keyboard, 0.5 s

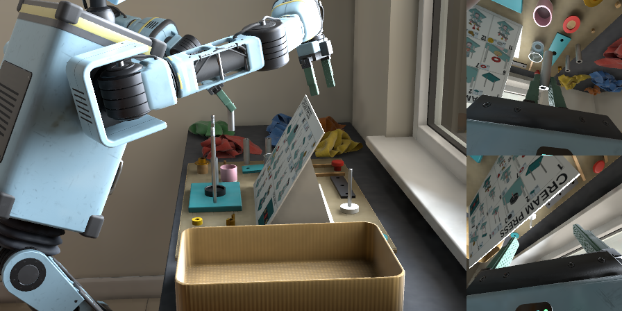R 225 336 1773, 23 97 -12, 46 0 89, 110. L -20 423 1963, 58 81 10, -17 0 98, 18. Base. Camera 654, -1 28 96, 100 3 0

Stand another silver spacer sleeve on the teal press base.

L> a1 r55 s102 e16 x10
